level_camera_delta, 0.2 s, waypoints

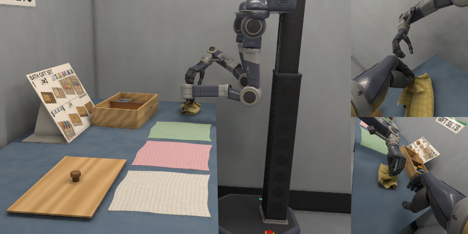R 119 353 2061, -18 97 -18, -69 -26 -68, 40, tips 15 19 124, 21 74 125, 4 74 126, -12 75 122, -27 76 109. L 99 414 1930, 6 77 64, -8 64 -76, 0, tips 14 -39 125, 21 -51 126, 3 -49 124, -12 -47 122, -28 -49 109. Base. Camera 475, 0 26 97, 100 -2 0

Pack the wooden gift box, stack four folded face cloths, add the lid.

R500500500500500500501t500500500i500500500m500500500l500500500 L499504511493500500500t505462480i497523489m502506496r500500500l500501500 B500500500
